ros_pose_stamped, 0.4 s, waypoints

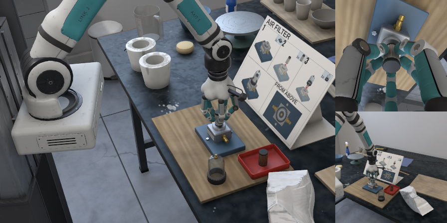R 515 161 917, 0 0 -100, -97 25 0, 26, tips 0 -21 147, 20 -6 147, 12 17 147, -12 17 147, -20 -6 147. Camera 385 -1021 1825, -2 80 -59, 100 -3 -8
pose: {position: {x: 0.5150, y: 0.1612, z: 0.9166}, orientation: {x: -0.613, y: 0.790, z: -0.001, w: 0.000}}
gripper: {position: 0.0260}
thumb: {thumb_x: 0.0000, thumb_y: -0.0206, thumb_z: 0.1466}
index: {index_x: 0.0197, index_y: -0.0063, index_z: 0.1467}
middle: {middle_x: 0.0124, middle_y: 0.0173, middle_z: 0.1467}
ring: {ring_x: -0.0123, ring_y: 0.0170, ring_z: 0.1467}
little: {little_x: -0.0201, little_y: -0.0064, little_z: 0.1465}

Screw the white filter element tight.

pose: {position: {x: 0.5151, y: 0.1615, z: 0.9168}, orientation: {x: -0.628, y: 0.778, z: 0.000, w: -0.001}}
gripper: {position: 0.0077}
thumb: {thumb_x: 0.0000, thumb_y: -0.0117, thumb_z: 0.1423}
index: {index_x: 0.0069, index_y: -0.0019, index_z: 0.1401}
middle: {middle_x: 0.0048, middle_y: 0.0068, middle_z: 0.1406}
ring: {ring_x: -0.0047, ring_y: 0.0061, ring_z: 0.1406}
little: {little_x: -0.0076, little_y: -0.0023, little_z: 0.1402}
